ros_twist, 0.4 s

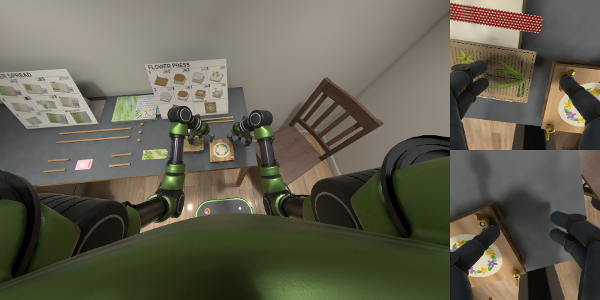R 460 -113 54, 0 0 -100, -26 -97 0, 60, tips 0 -39 145, 12 38 146, -12 37 147. L 481 89 61, 1 7 -100, 0 -100 -7, 86, tips 0 51 146, 12 -52 147, -12 -52 147. Base. Camera 86 -4 782, 41 -4 -91, -9 -100 0

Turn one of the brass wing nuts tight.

right_twist: {linear: {x: 0.045, y: 0.059, z: -0.001}, angular: {x: 0.00, y: 0.00, z: 0.00}}
right_gripper: {position: 0.060}
right_thumb: {thumb_x: 0.000, thumb_y: 0.000, thumb_z: 0.000}
right_index: {index_x: 0.000, index_y: 0.000, index_z: 0.000}
right_middle: {middle_x: 0.000, middle_y: 0.000, middle_z: 0.000}
left_twist: {linear: {x: -0.001, y: 0.000, z: 0.000}, angular: {x: 0.00, y: 0.00, z: 0.00}}
left_gripper: {position: 0.096}
left_thumb: {thumb_x: 0.000, thumb_y: 0.003, thumb_z: -0.003}
left_index: {index_x: 0.000, index_y: 0.000, index_z: 0.000}
left_middle: {middle_x: 0.000, middle_y: 0.000, middle_z: 0.000}
cmd_vel: {linear: {x: 0.000, y: 0.000}, angular: {z: 0.000}}
